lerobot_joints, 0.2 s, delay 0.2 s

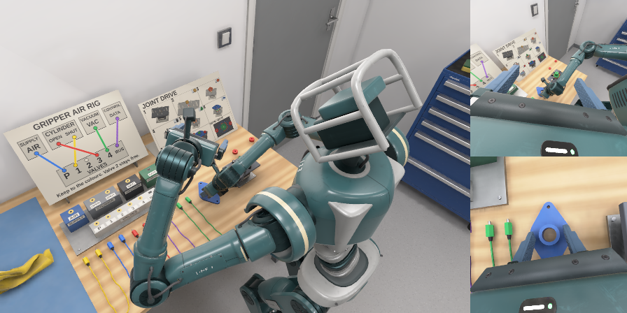R joints 78 -8 -110 80 -134 71 96, 471 129 823, 54 6 -84, 13 -99 1, 56. L joints 50 68 17 129 -64 87 -1, 317 239 1285, 57 -70 -43, -81 -54 -21, 110. Torso joints 393. Base. Camera -188 565 1818, 53 -46 -71, -64 -77 2
{"right_j1.pos": 78.3, "right_j2.pos": -8.2, "right_j3.pos": -109.6, "right_j4.pos": 80.0, "right_j5.pos": -134.1, "right_j6.pos": 71.4, "right_j7.pos": 95.9, "right_grip.pos": 51, "left_j1.pos": 50.1, "left_j2.pos": 67.9, "left_j3.pos": 16.7, "left_j4.pos": 129.3, "left_j5.pos": -64.1, "left_j6.pos": 86.8, "left_j7.pos": -0.7, "left_grip.pos": 100, "t1.pos": 393.1, "forward.pos": 0.0, "left.pos": 0.0, "turn_left.pos": 0.0}

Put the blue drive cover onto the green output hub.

{"right_j1.pos": 78.3, "right_j2.pos": -8.1, "right_j3.pos": -109.5, "right_j4.pos": 80.0, "right_j5.pos": -133.9, "right_j6.pos": 71.4, "right_j7.pos": 95.7, "right_grip.pos": 0, "left_j1.pos": 50.1, "left_j2.pos": 67.9, "left_j3.pos": 16.6, "left_j4.pos": 129.3, "left_j5.pos": -64.1, "left_j6.pos": 86.7, "left_j7.pos": -0.7, "left_grip.pos": 100, "t1.pos": 393.1, "forward.pos": 0.0, "left.pos": 0.1, "turn_left.pos": 0.0}
